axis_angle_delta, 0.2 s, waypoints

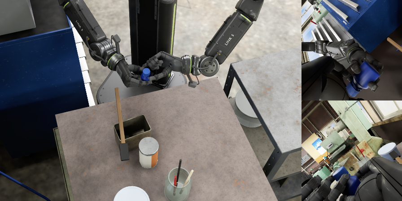R 436 259 308, -35 92 -15, 93 36 0, 12, tips 14 21 104, 13 53 105, 5 39 51, -8 37 47, -18 35 42. L 440 256 339, 90 -43 4, 43 90 -1, 21, tips 13 -16 105, 13 -62 105, 5 -36 63, -9 -34 56, -18 -33 50. Camera 1146 614 1349, -50 -25 -83, -45 89 1

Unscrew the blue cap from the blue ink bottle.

right position: 0.0 0.0 -0.1; rotation: -0.30 -0.15 0.94 7.4; gripper: 0.0; thumb: -0.1 2.1 -0.7; index: 0.3 -1.7 -0.6; middle: 0.0 0.0 0.1; ring: 0.0 0.0 0.1; little: 0.0 0.0 0.0
left position: -0.3 -0.1 0.0; rotation: 0.00 -0.10 -1.00 11.1; gripper: 2.1; thumb: 0.0 0.0 -0.1; index: 0.0 0.0 0.0; middle: 0.0 0.0 0.0; ring: 0.0 0.0 0.0; little: 0.0 0.0 0.0
